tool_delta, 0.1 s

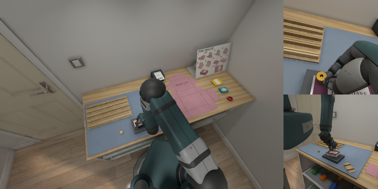R -38 885 310, -44 90 -1, -1 1 100, 0, tips 14 44 121, 17 53 123, 7 45 64. Base. Head 26 57. Camera 955, 0 84 54, 100 0 0

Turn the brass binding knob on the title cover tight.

R501500503500500499510t501483503i498512502m500501507 B500500500 E499500
